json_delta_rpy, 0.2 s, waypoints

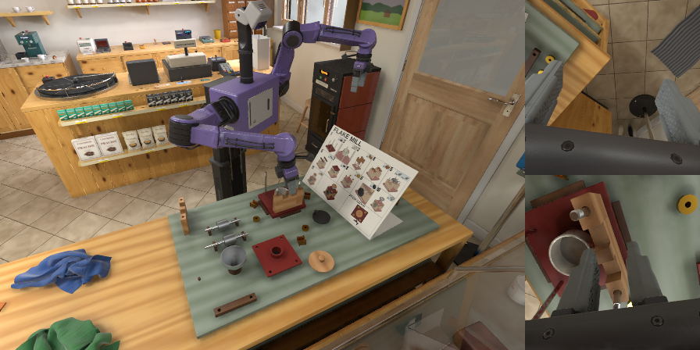R 457 -263 150, 9 15 -98, 78 -63 -2, 30. L 459 365 380, 0 0 -100, 0 100 0, 94. Base. Camera 843 -996 816, -47 66 -59, 82 58 -1

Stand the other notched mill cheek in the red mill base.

{"right": {"position": {"x": 17.5, "y": -9.4, "z": 20.0}, "rotation": {"roll": -3.1, "pitch": 3.9, "yaw": -18.1}, "grip": 0.38}, "left": {"position": {"x": 0.7, "y": 0.0, "z": -0.3}}}
